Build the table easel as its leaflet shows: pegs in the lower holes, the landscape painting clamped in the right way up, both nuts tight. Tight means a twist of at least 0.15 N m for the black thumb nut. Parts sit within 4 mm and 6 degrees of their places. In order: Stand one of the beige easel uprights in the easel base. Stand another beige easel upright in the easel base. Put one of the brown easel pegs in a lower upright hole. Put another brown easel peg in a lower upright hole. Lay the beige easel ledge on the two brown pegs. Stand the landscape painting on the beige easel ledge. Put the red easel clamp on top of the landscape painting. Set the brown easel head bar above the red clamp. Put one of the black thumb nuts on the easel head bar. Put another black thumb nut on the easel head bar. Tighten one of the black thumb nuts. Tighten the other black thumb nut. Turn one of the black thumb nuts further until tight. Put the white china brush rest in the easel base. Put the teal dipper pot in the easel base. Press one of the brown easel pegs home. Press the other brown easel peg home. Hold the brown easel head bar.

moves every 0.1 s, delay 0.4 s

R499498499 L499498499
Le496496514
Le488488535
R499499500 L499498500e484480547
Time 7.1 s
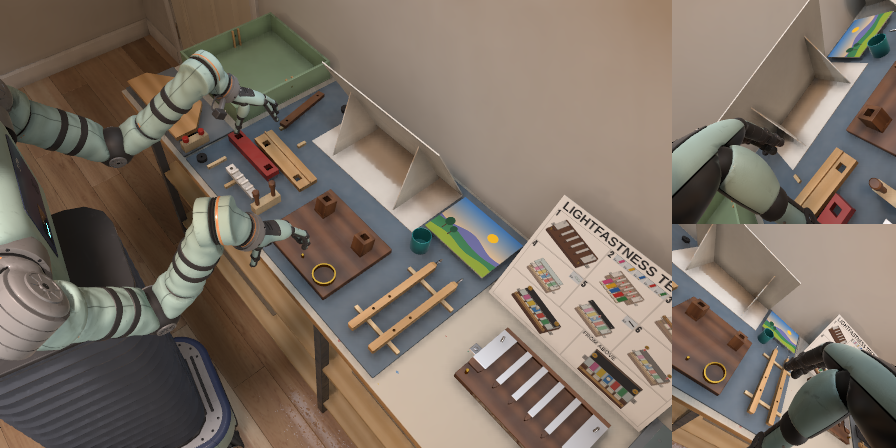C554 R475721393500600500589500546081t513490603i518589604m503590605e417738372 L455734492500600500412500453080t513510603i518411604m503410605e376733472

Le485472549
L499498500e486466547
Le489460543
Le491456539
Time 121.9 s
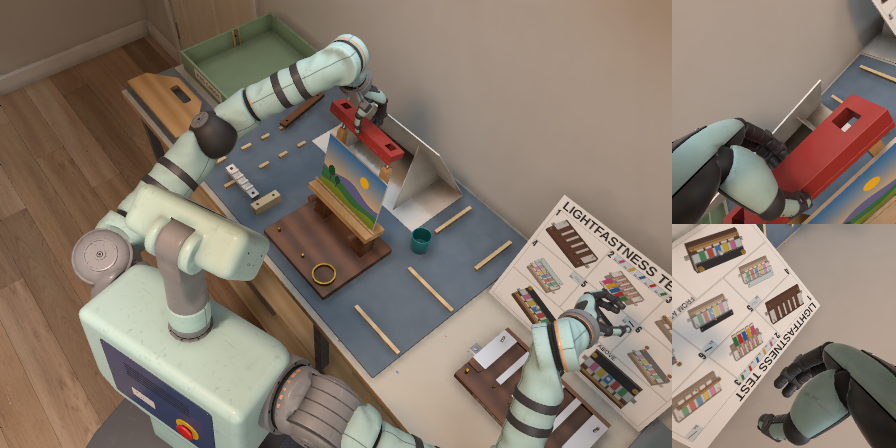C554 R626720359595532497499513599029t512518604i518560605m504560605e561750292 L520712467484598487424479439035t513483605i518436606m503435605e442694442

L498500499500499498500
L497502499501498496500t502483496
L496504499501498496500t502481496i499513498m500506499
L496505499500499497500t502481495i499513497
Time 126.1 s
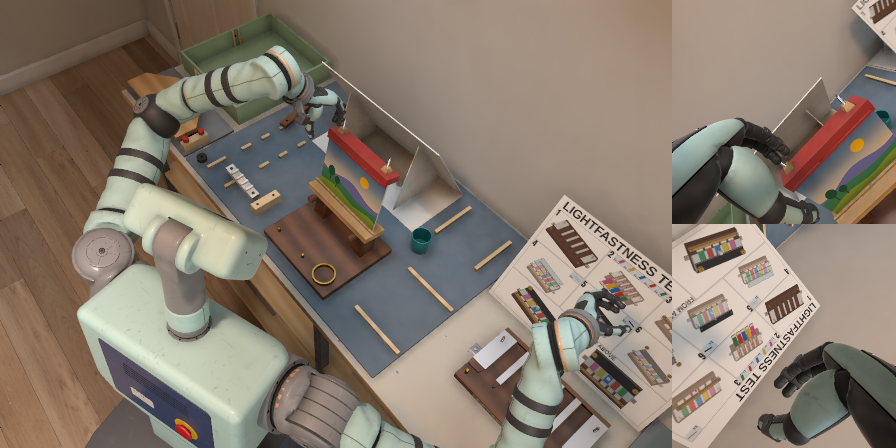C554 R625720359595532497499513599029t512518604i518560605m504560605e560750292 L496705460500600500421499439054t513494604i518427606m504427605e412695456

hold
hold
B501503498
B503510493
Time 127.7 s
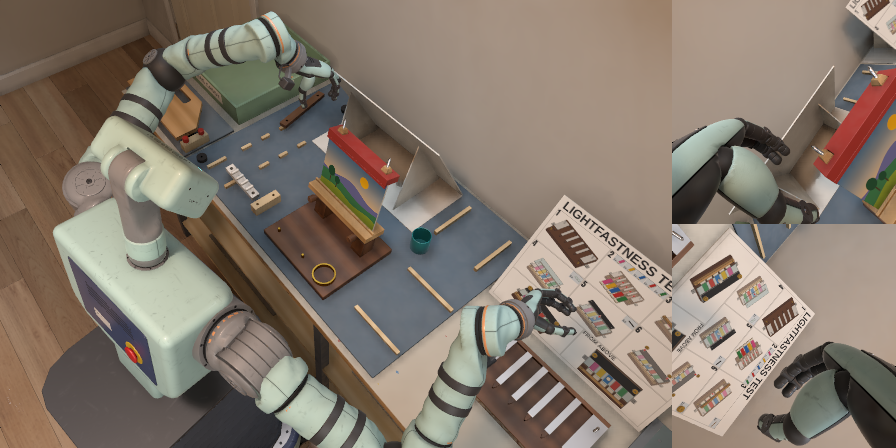C554 R597720359592532476521513597029t512518604i518560605m504560605e521750306 L493705486500600499409499458054t513494604i518427606m504427605e410695498

B510532479
B507521485
B503510493
hold
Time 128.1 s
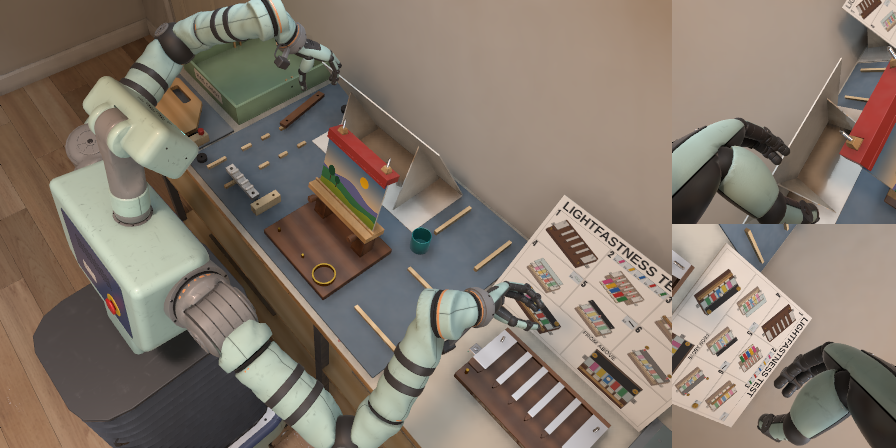C554 R586720361589532468529513595029t512518604i518560605m504560605e503750316 L493705497500600499406499466054t513494604i518427606m504427605e413695518

hold
hold
hold
hold
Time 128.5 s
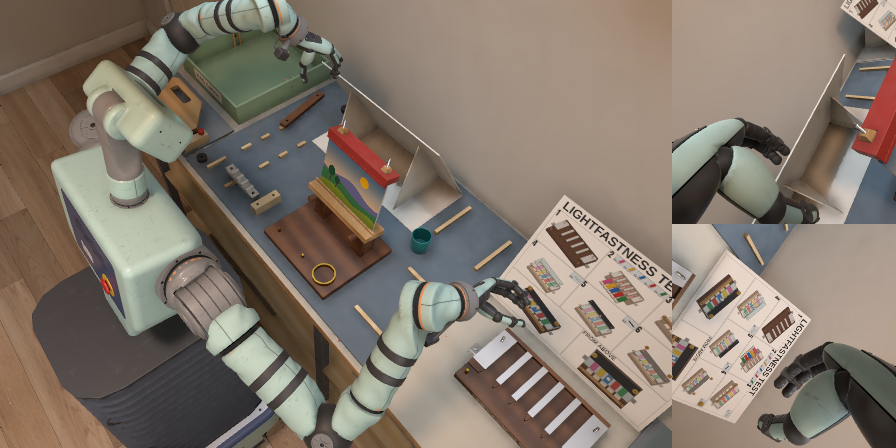C554 R582720361588532466532513594029t512518604i518560605m504560605e499750319 L493705499500600500405499469054t513494604i518427606m504427605e414695523

hold
hold
hold
R499500500 L499500500
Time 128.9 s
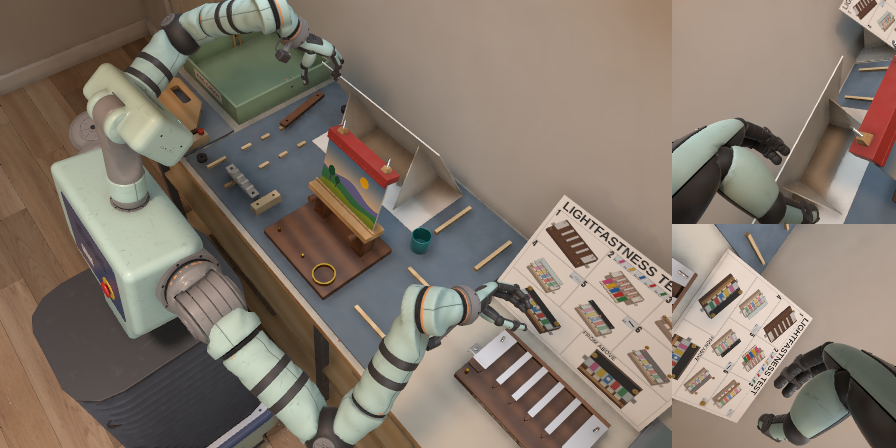C554 R583720361588532466532513594029t512518604i518560605m504560605e499750319 L494705499499600500405499469054t513494604i518427606m504427605e413695523

R499505501e498494489 L499507501e498501502
R499514501e495493481 L499516502e496503504
R500522501499500501500e495500483 L500521502499500500500e498510505
R500525501e496504487 L500524501e499513506
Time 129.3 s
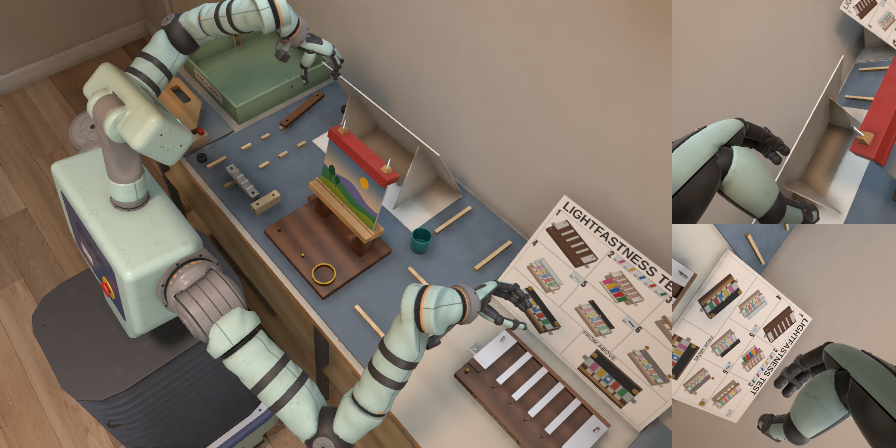C554 R583721361588532466532513594029t512518604i518560605m504560605e499750319 L494705498499600500405499469054t513494604i518427606m504427605e414695523

R499524501e497510491 L499524501e500515506
R498520500e498513494 L498521500500500500500e501516506
R498516500e499513496 L497517499e502514504
R497513499e499511497 L497514499e501512503
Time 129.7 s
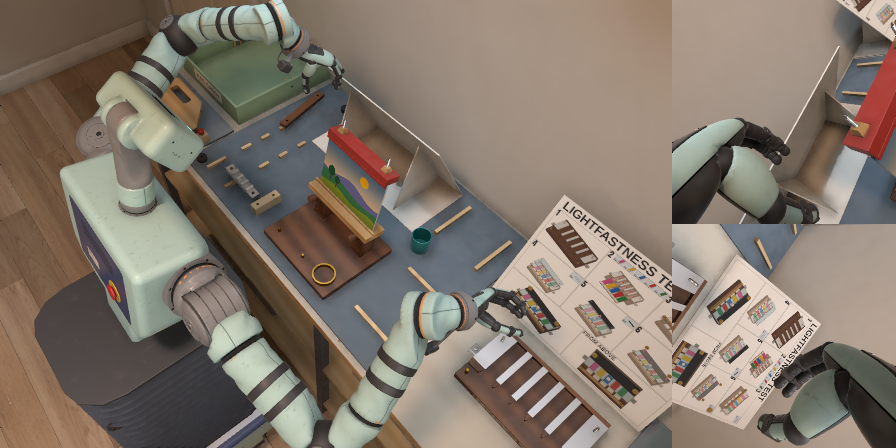C554 R583730361588533465532514594029t512518604i518560605m504560605e496749311 L494715499499600499405499469054t513494604i518427606m504427605e412699526

R497509499501500499500e499508496 L496509498e501508502
R497502498e501505497 L496501498501500499500e500505501
R497497499e502501499 L497497499e501502500
hold
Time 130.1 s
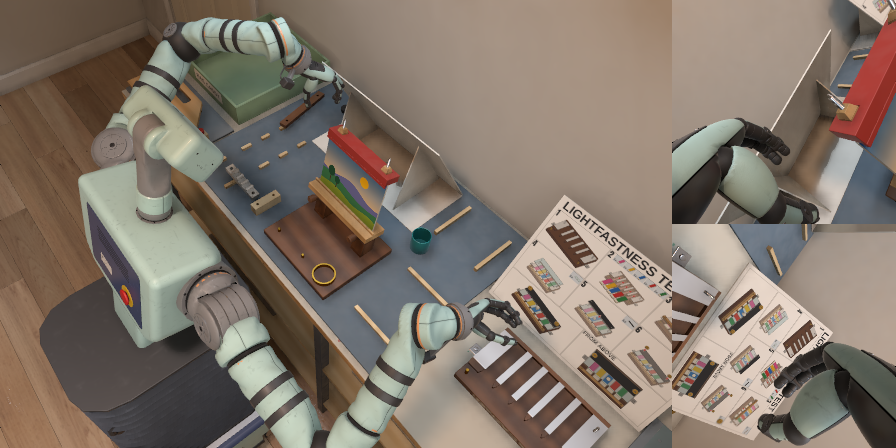C554 R583740361588533465532514594029t512518604i518560605m504560605e495755309 L494725499499600499405499469054t513494604i518427606m504427605e412705528

hold
hold
L498513513499506500500t500498500m500501500
L497528527499512500500t500494500i500504500m500505500
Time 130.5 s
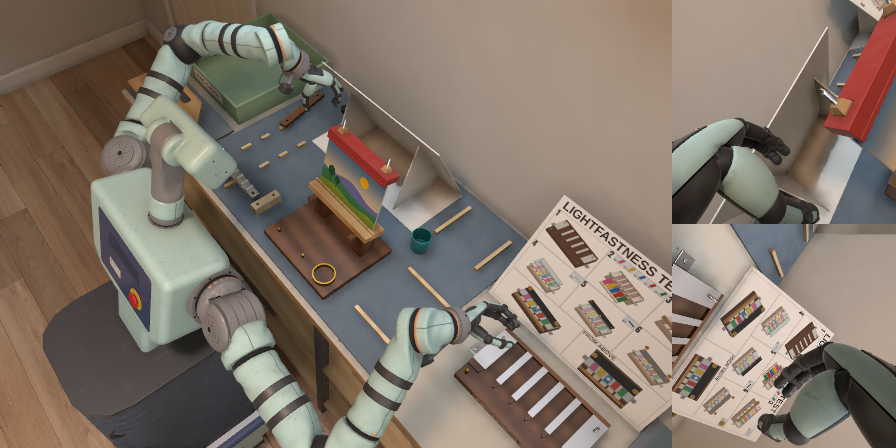C554 R583740361588533466532513594029t512518604i518560605m504560605e495756308 L494725499500600500405500469054t513494604i518427606m504427605e411705528

L493538537499515500500
L489542541499517500500i500504500m500505500
L488544542499518500500t500501500i499500500m500501500
L488543542499518500500t500493499i499504499m500503499
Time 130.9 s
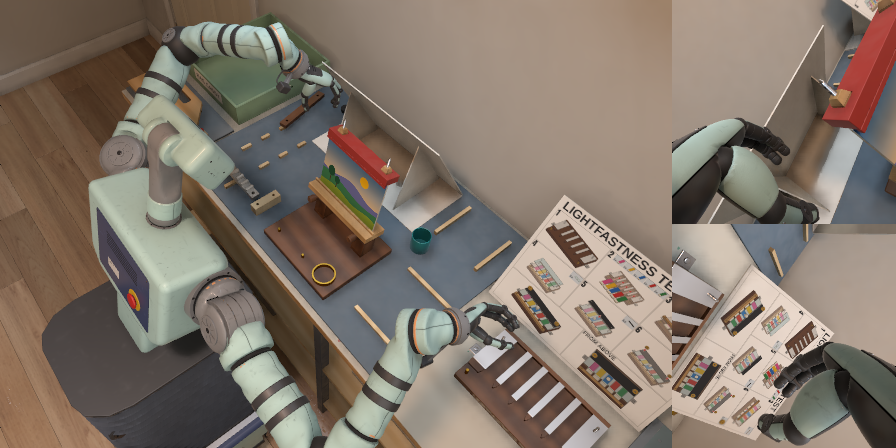C554 R583740361588533466532513594029t512518604i518560605m504560605e495756308 L493733506500600499402499481049t513491605i518429606m504430605e408712532

L487541545499519500500t500499500i500502500m500501500
L487539547499519500500t500494500i500504500m500502500
L487536549499518500500t500502500i500501500m500499500
L487533551499518500500t500502500
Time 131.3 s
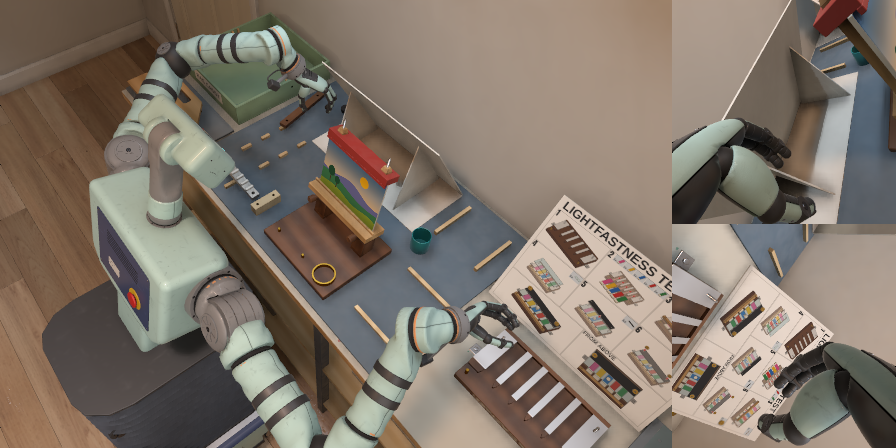C554 R583740361588533466532513594029t512518604i518560605m504560605e495757308 L489750522499600498400499504043t513488604i517431605m504433605e398729540

L486531552499519501500i500499500m500499500
L487529552500518501500
L488525547500516500500
L490521539501514500500
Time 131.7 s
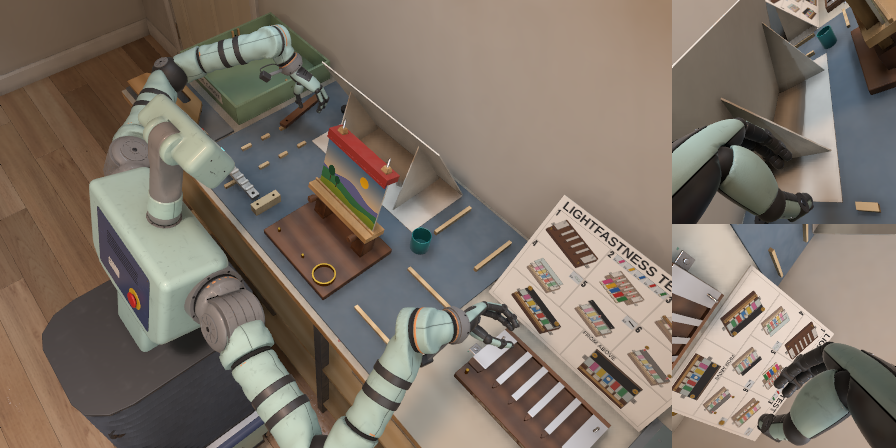C554 R583740361588533466532513594029t512518604i518560605m504560605e495757308 L483769547498600495407500536040t513487604i517434605m504433605e394741541

L493514527501510500500
L495507515501506501500
L497502505
L499498500
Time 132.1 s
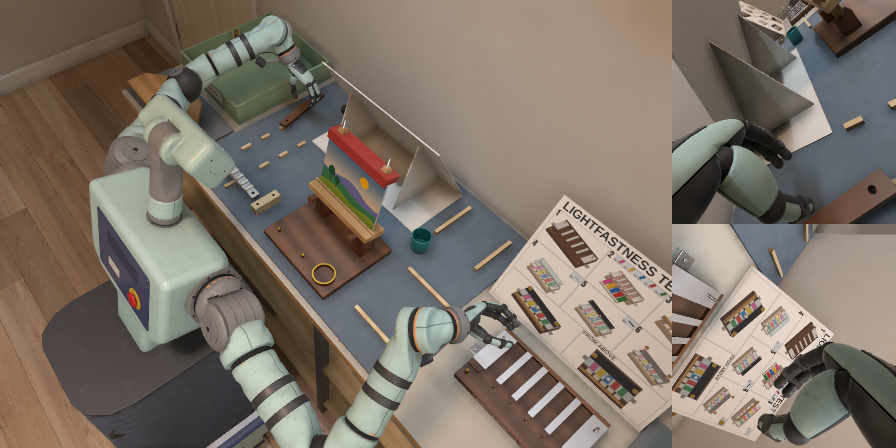C554 R583740361588533466532513594029t512518604i518560605m504560605e495757308 L478780567497600494417501556041t513488604i517433605m504433605e406746538

hold
L499498499501500500500
L499500499
L499505499
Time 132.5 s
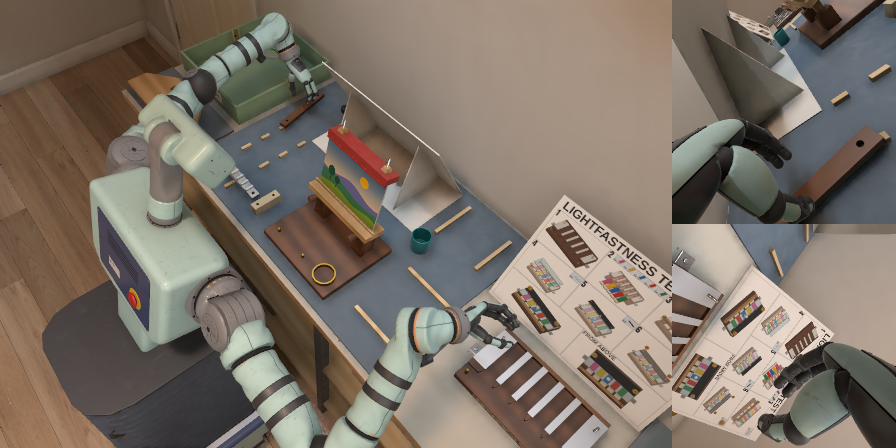C554 R583740361588533466532513594029t512518604i518560605m504560605e495757308 L477781570496600494419500559041t513488604i517433605m504433605e412744536

L499512499501500500500
L498517499
L499518499501500499500
L499515500
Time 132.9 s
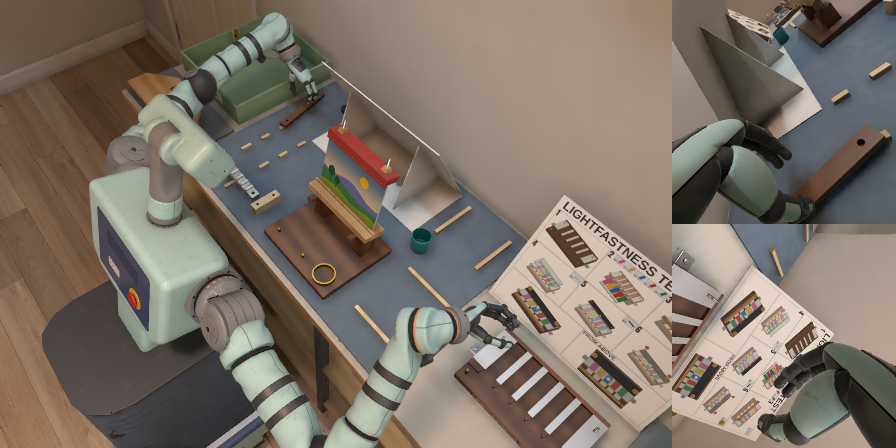C554 R583740361588533466532513594029t512518604i518560605m504560605e495757308 L478782570496600495419500559041t513488604i517433605m504433605e413745536

L498510499
L498504499
L498500499
hold
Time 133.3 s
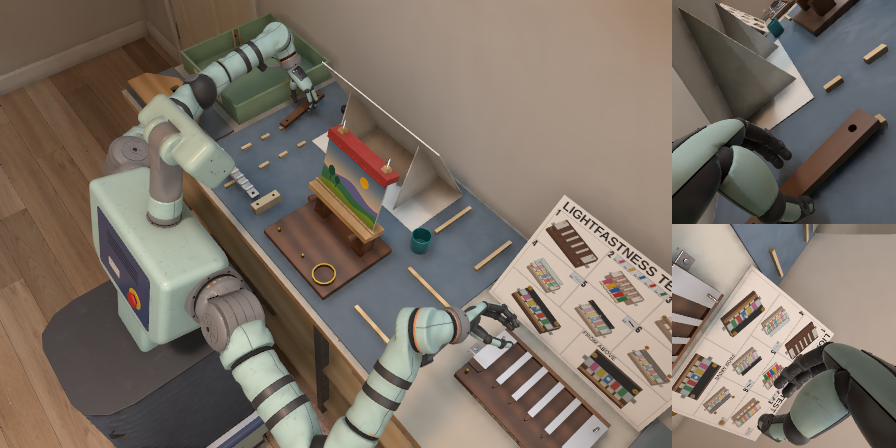C554 R583740361588533466532513594029t512518604i518560605m504560605e495757308 L478791570496600496419499559041t513488604i518433605m504433605e412749536

hold
hold
hold
L499499498
L499499497
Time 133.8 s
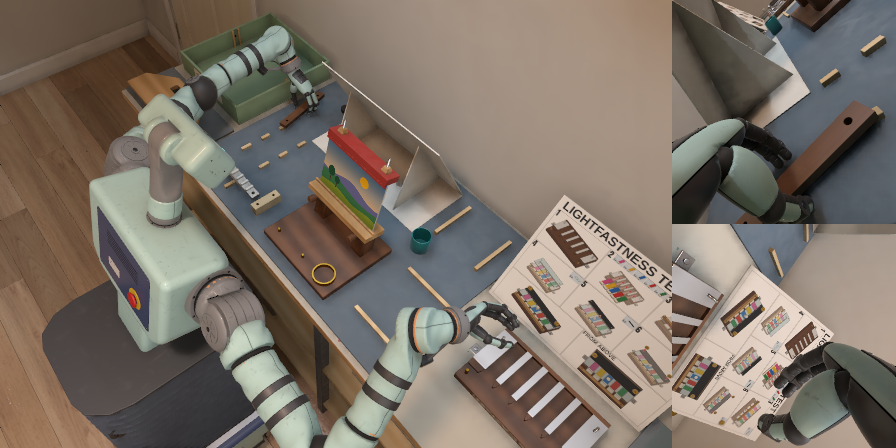C554 R583740361588533466532513594029t512518604i518560605m504560605e495757308 L478792570496600496419499559041t513488604i518433605m504433605e412750536

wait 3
L499499499t500494500i500506500m500505500
Lt500489500i500511500m500511500
L498499499t500488500i500512500m500512500
Lt500496499i500503499m500501499
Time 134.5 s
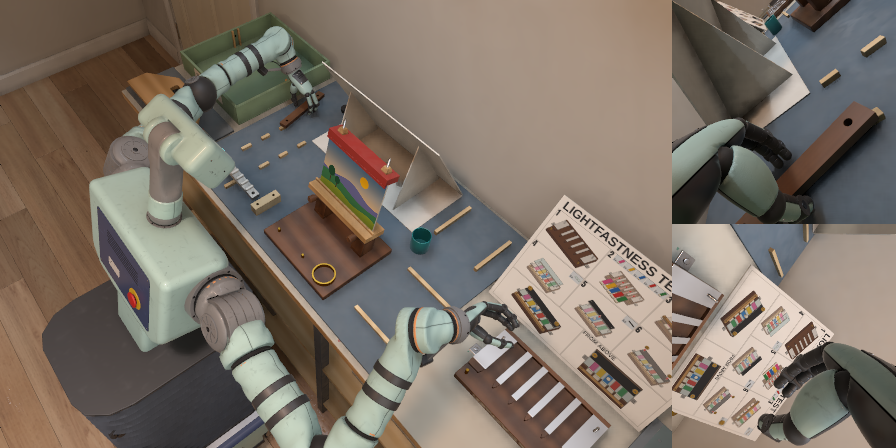C554 R583740361588533466532513594029t512518604i518560605m504560605e495757308 L478792570496600497419499559041t513488604i518433605m504433605e412750536

Lt502482495i500511497m500505498
Lt504469487i499520492m500510496
Lt505462480i499527488m500514495
L498497498
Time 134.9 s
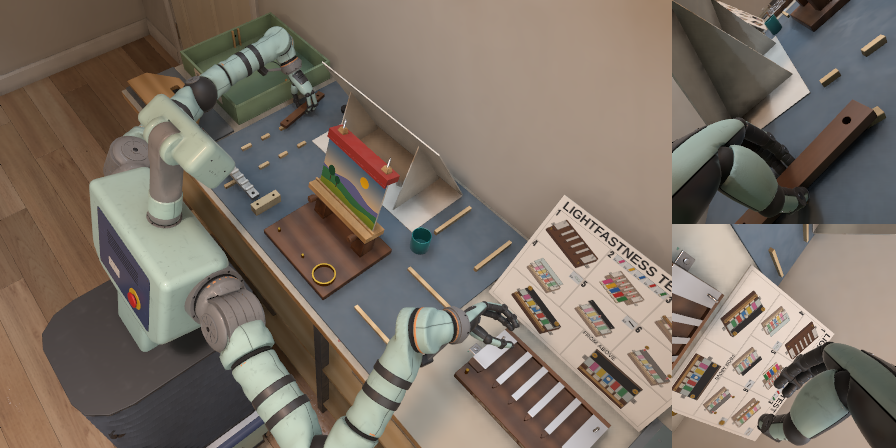C554 R583740361588533466532513594029t512518604i518560605m504560605e495757308 L478792570496600496419499559022t513478604i518443605m504442605e412750536

L498491498i500527487m501514494
L498483498t504466482i499526489m501513495
L495473492500498500500t504468484i499524490m501512495
L491465484500495501500t503471486i499521492m500511496
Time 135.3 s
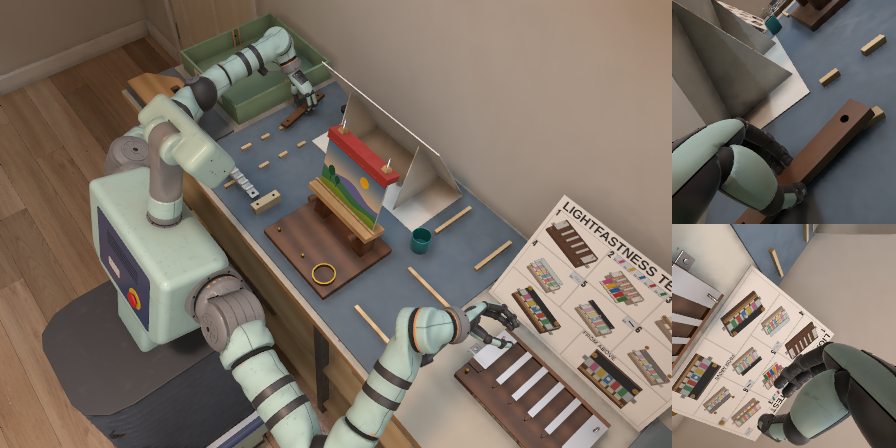C554 R583740361588533466532513594029t512518604i518560605m504560605e495757308 L478792570496600496419499559017t513474604i517444605m503444604e412750536

L485460472500491501500t503474489i497518493m500510497e456488512
L480459461500487502500t503477491i496515495m500509497
L478460455500486502500t503480492i498514495m500508497
L480460455499485502500t503482494i498513496m500507498
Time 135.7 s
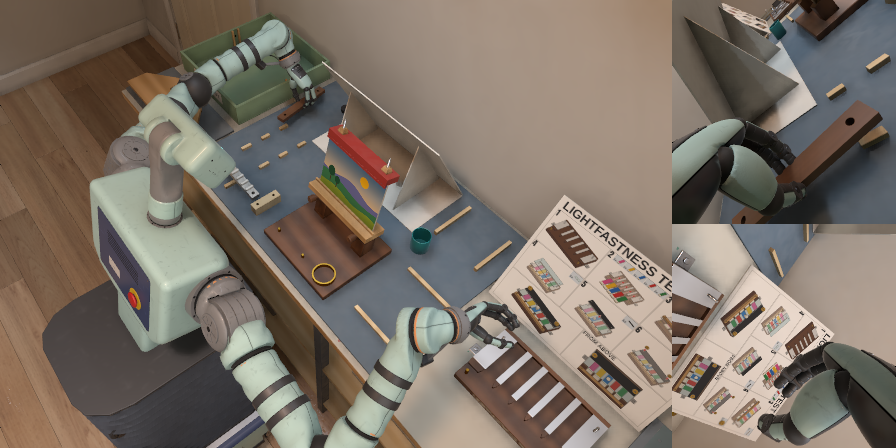C554 R583740361588533466532513594029t512518604i518560605m504560605e495757308 L476779565496600497416498555018t512475604i520446605m504444605e404747539

L486461455498485503500t503483495i499512496
L492461455499486503500t502482494i500513496
L499462455499486502500
L505463454499485502500
